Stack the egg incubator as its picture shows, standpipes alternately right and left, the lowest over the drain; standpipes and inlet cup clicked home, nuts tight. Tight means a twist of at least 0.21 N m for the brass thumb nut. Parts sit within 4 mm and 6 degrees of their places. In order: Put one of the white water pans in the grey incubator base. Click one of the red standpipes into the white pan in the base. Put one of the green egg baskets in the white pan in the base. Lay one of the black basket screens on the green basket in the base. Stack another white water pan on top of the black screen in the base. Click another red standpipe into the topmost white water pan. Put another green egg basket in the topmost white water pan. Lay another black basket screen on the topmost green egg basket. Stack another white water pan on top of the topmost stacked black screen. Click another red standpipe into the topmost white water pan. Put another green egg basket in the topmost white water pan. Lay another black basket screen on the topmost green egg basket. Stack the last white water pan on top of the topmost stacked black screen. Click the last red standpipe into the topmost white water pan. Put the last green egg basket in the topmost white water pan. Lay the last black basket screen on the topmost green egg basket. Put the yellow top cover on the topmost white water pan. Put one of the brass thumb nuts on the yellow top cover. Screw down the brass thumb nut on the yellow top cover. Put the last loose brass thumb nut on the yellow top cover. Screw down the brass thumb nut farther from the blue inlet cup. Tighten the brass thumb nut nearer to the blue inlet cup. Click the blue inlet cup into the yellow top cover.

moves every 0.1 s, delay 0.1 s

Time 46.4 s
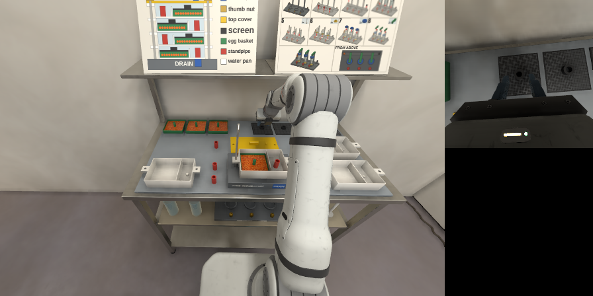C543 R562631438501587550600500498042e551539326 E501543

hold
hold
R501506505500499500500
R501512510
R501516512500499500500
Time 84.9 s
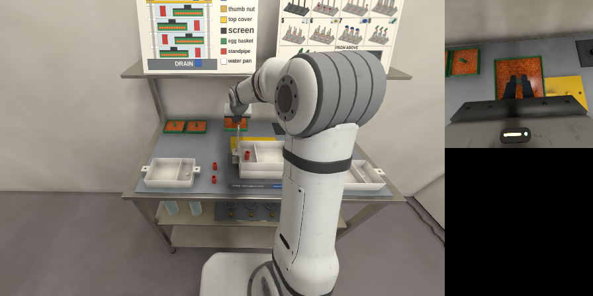C543 R525608414500582558600500500012e538523296 E501543

R531475460497500500500
R527475457497500499500
R523475454496500499500
R521477452496501500500
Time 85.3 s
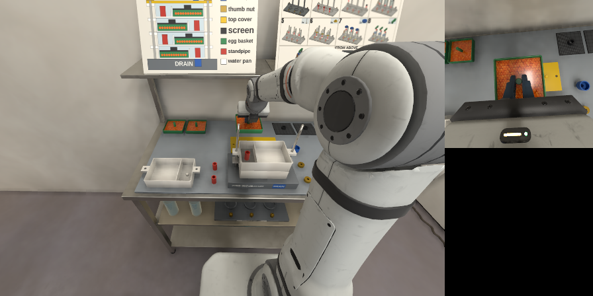C543 R536598397501584554600499500012e543518278 E501543

R521480451496501500500
R522485450497500500500
R523491449497500500500
R524503451
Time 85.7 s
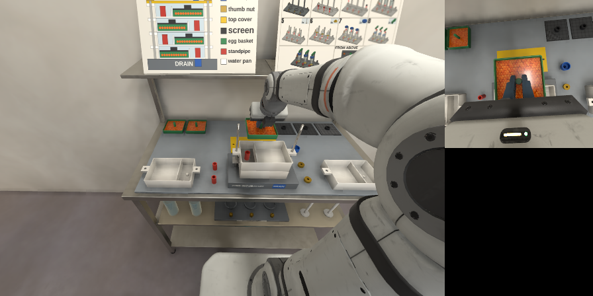C543 R545592376501586551600499500012e544517257 E501543

R523513455498500500500
R517519469
R510520482
R505515493
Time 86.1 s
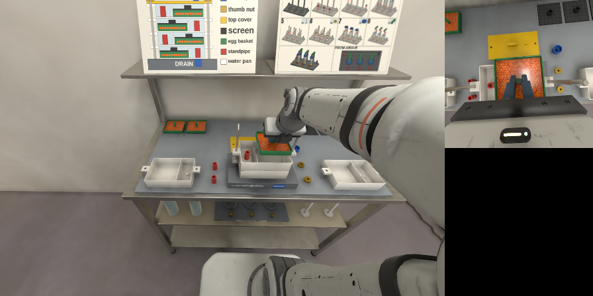C543 R552599363500587550600500500012e542519246 E501543

R502507498
R500501499
R500500500
hold
hold
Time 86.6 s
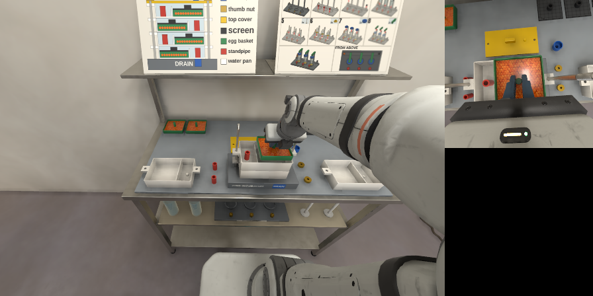C543 R553601362500587549600499500012e542519247 E501543

hold
R500503500
R500507500499500500500
R500511500
R500513500
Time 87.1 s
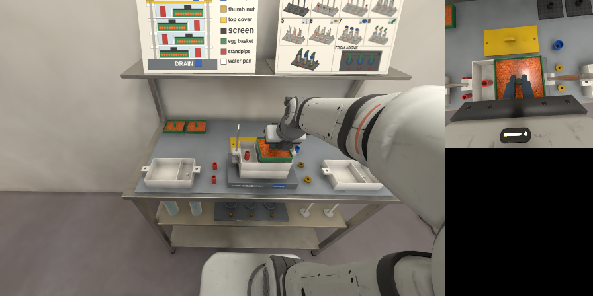C543 R553603362501587549600499500012e542518248 E501543

R500515500
R500516500
R500517500
R500516499
